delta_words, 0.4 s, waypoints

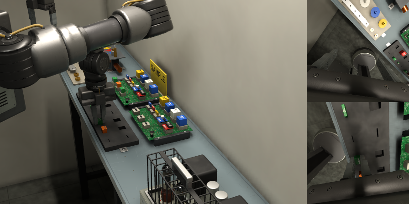R -193 737 1241, 0 100 0, 93 0 36, 15. L -431 533 1611, 0 100 0, 79 0 -61, 110. Base. Camera 1619, -1 48 88, 100 2 0

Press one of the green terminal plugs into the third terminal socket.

R right 11 up 44 near 3 tipaway 0 close 15 B500500500
